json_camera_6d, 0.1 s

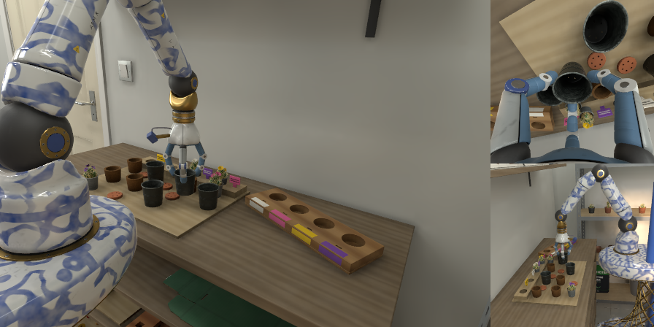R -171 28 889, -5 94 33, -11 -33 94, 54, tips 0 -34 147, 30 17 146, -31 19 147. Base. Camera 435, 5 -94 -33
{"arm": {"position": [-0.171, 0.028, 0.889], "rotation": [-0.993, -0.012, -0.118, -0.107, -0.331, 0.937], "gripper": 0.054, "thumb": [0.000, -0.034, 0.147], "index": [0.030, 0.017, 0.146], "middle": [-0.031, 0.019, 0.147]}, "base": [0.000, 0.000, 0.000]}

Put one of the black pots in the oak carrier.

{"arm": {"position": [-0.153, 0.002, 0.873], "rotation": [-0.992, -0.011, -0.122, -0.112, -0.330, 0.937], "gripper": 0.039, "thumb": [0.000, -0.027, 0.145], "index": [0.024, 0.013, 0.145], "middle": [-0.024, 0.013, 0.145]}, "base": [0.000, 0.000, 0.000]}
